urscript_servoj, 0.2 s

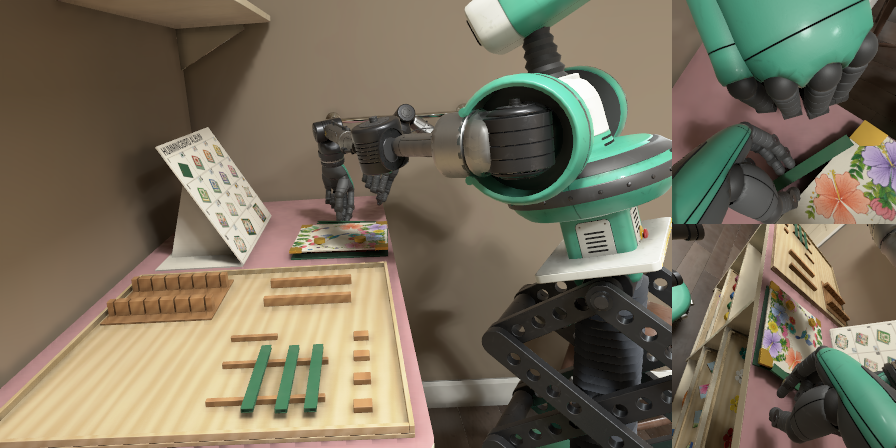R joints 54 38 -21 102 81 -95 -62, 534 -175 66, 22 1 -98, -10 99 -2, 4, tips 15 33 124, 16 61 126, 7 43 74, -10 41 66, -21 39 60. L joints 100 -12 -79 33 84 -81 -32, 608 -94 32, -10 40 -91, -22 88 41, 21, tips 15 -28 124, 24 -64 126, 6 -65 126, -10 -40 66, -21 -40 59. Torso joints 144. Base. Camera -149 1066 385, 54 -80 -26, -84 -54 -7
servoj([0.9439, 0.6679, -0.3677, 1.7803, 1.4220, -1.6657, -1.0829]) # right
rq_move(244) # right
set_thumb([0.015, 0.033, 0.124]) # right
set_index([0.016, 0.061, 0.126]) # right
set_middle([0.007, 0.043, 0.074]) # right
set_ring([-0.010, 0.041, 0.066]) # right
set_little([-0.021, 0.039, 0.060]) # right
servoj([1.7395, -0.2032, -1.3822, 0.5835, 1.4622, -1.4173, -0.5621]) # left
rq_move(199) # left
set_thumb([0.015, -0.028, 0.124]) # left
set_index([0.024, -0.064, 0.126]) # left
set_middle([0.006, -0.065, 0.126]) # left
set_ring([-0.010, -0.040, 0.066]) # left
set_little([-0.021, -0.040, 0.059]) # left
set_torso([0.144])
set_base([0.000, 0.000, 0.0000])

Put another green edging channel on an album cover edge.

servoj([0.9417, 0.6691, -0.3659, 1.7807, 1.4233, -1.6647, -1.0846]) # right
set_little([-0.021, 0.040, 0.060]) # right
servoj([1.7306, -0.1122, -1.4056, 0.7523, 1.4485, -1.4151, -0.3845]) # left
rq_move(198) # left
set_middle([0.007, -0.065, 0.126]) # left
